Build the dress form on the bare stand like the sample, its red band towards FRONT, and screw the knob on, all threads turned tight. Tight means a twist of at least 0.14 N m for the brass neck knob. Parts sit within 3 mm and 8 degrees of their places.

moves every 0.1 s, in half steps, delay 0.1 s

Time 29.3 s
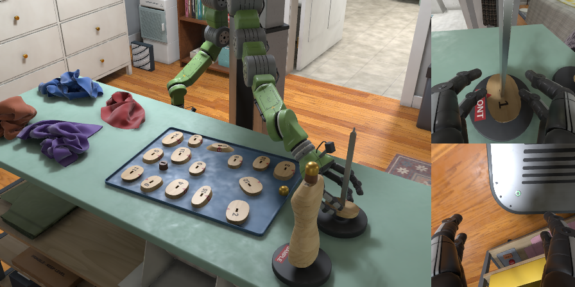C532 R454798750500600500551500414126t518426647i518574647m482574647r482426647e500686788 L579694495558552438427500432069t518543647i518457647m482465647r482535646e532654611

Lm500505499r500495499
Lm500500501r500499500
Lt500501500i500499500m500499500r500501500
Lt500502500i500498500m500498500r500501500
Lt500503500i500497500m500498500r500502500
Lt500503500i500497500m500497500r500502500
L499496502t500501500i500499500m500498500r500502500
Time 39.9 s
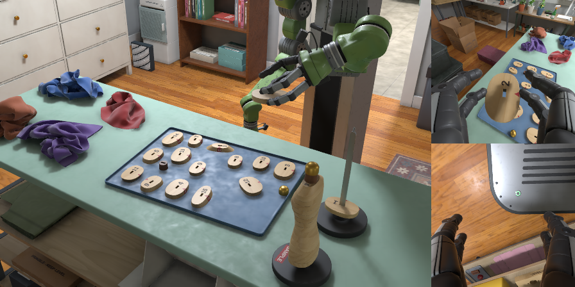C532 R537798708500600500550500414126t518426647i518574647m482574647r482426647e580685747 L533624511413550504504500600069t518543647i518458647m482465647r482536647e594628578

B463558500
B464556500
B466553500
B468550500
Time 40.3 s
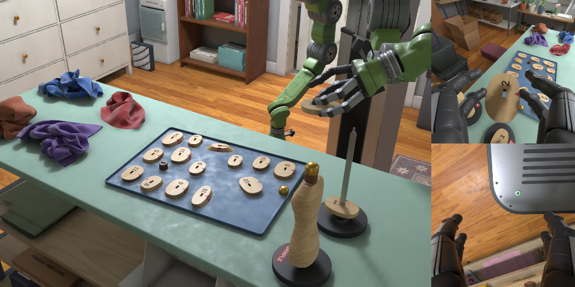C532 R564798694500600500550500414126t518426647i518574647m482574647r482426647e607685733 L560624497413550504504500600069t518543647i518458647m482465647r482536647e621628564

B470547500
B472543500
B475539500
B478537496
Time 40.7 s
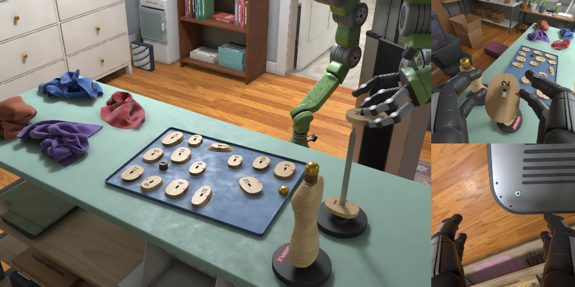C532 R585797682500600501551501414126t518426647i518574647m482574647r482426647e628685722 L581624485413550504504499600069t518543647i518458647m482465647r482536647e643628553

B481531498
B484524501
B487518501
B491512501
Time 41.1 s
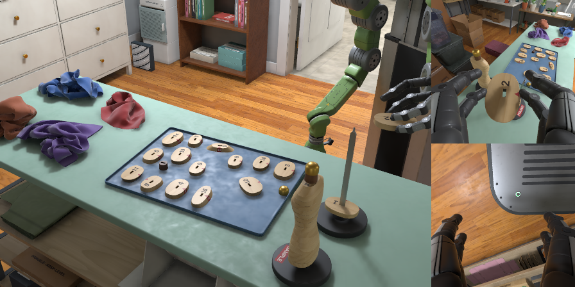C532 R599797676500600500550500414126t518426647i518574647m482574647r482426647e645685713 L594623480413550504504500600069t518543647i518458647m482465647r482536647e657628548

B496506501
hold
hold
R498502506
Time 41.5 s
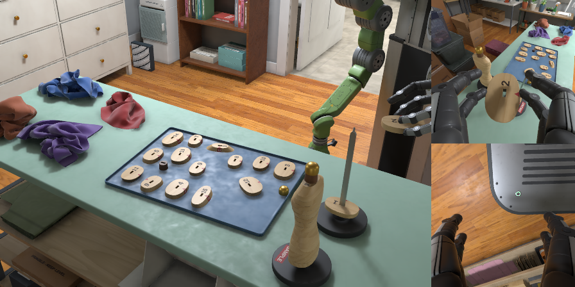C532 R601797674500600500550500414126t518426647i518574647m482574647r482426647e649685711 L596624478413550504505500600069t518543647i518458647m482465647r482536647e661628545

hold
hold
L505502504
hold
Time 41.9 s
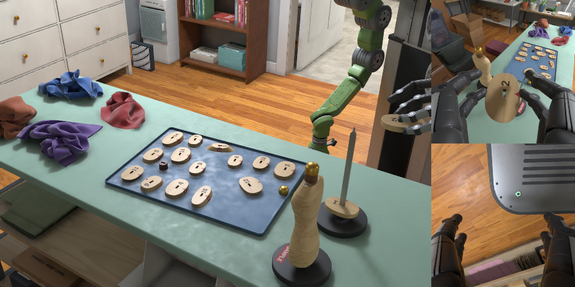C532 R601797675500600500550500414126t518426647i518574647m482574647r482426647e649685712 L596623478413550504505500600069t518543647i518458647m482465647r482536647e661628545

hold
hold
hold
hold
hold
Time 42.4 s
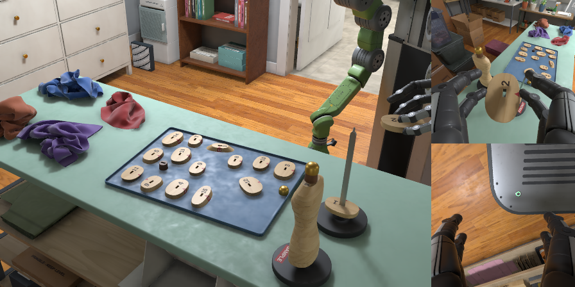C532 R601797675500600500550500414126t518426647i518574647m482574647r482426647e649685712 L596623478413550504504500600069t518543647i518458647m482465647r482536647e661628546

hold
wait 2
L495500514500506500500
L483502522500514500500
L470506532500522500500
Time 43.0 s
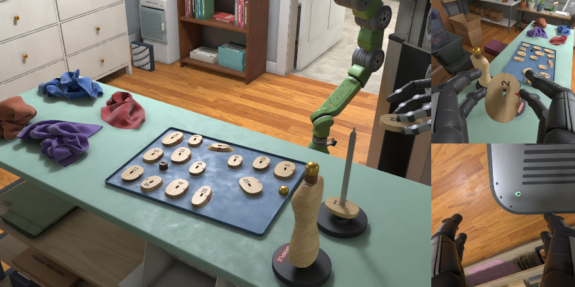C532 R601797675500600500550500414126t518426647i518574647m482574647r482426647e649685712 L595623479414550507508500600069t518543647i518458647m482465647r482536647e661628545

L461508541500528500500e474488472
L457510543500530500500e467494467
L456512544500532500500e464492468
L457514545500532500500e463492469
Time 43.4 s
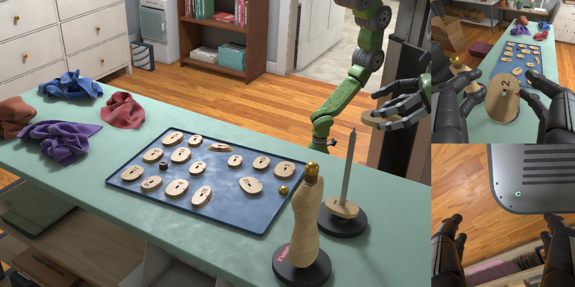C532 R601797675500600500550500414126t518426647i518574647m482574647r482426647e649685712 L586625487417550525529500596069t518543647i518458647m482465647r482536647e656626543

L460516545499530502500e464492472
L468520536499526502500e467492474
L478522529500520500500
L490520520
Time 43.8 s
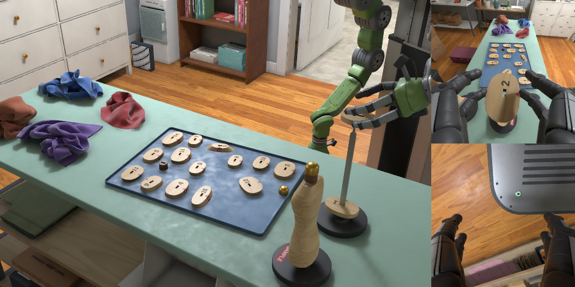C532 R601797675500600500550500414126t518426647i518574647m482574647r482426647e649685712 L578629495424550542548500588069t518543647i518458647m482465647r482536647e649625540

L497516513500504500500
L501510508
hold
hold
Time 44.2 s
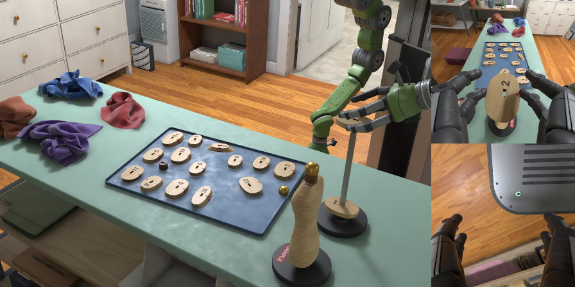C532 R601797675500600500550500414126t518426647i518574647m482574647r482426647e649685712 L576632496426550545551500586069t518543647i518458647m482465647r482536647e648626540

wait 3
L505502506
hold
L504500508
L504500508
hold
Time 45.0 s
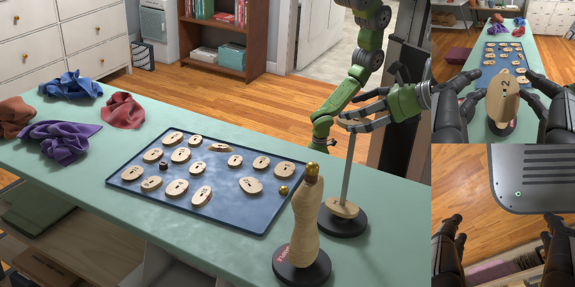C532 R601797675500600500550500414126t518426647i518574647m482574647r482426647e649685712 L577633496426550544551500586069t518543647i518458647m482465647r482536647e648626540

hold
L504504508500498500500
L503506510
L503506510500498500500
L502506507
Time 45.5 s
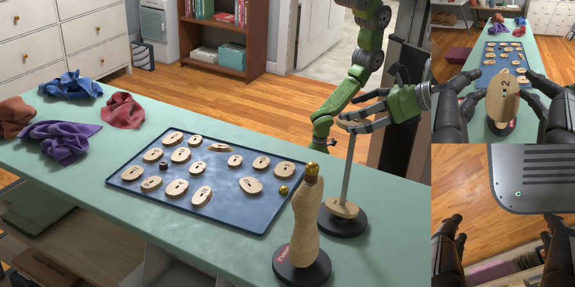C532 R601797675500600500550500414126t518426647i518574647m482574647r482426647e649685712 L577633497425550544550500586069t518543647i518458647m482465647r482536647e648627541

L504506505
L502504507
hold
hold
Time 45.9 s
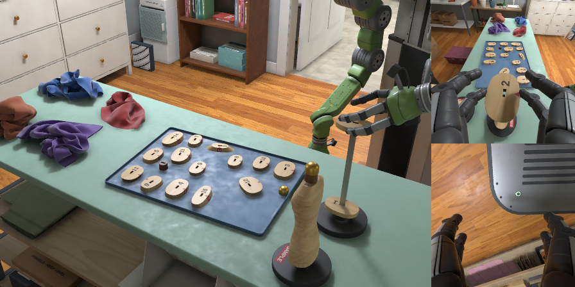C532 R601797675500600500550500414126t518426647i518574647m482574647r482426647e649685712 L577635497425550544550500587069t518543647i518458647m482465647r482536647e648628541

hold
L504504505
L504510505
L504514505
L502516507
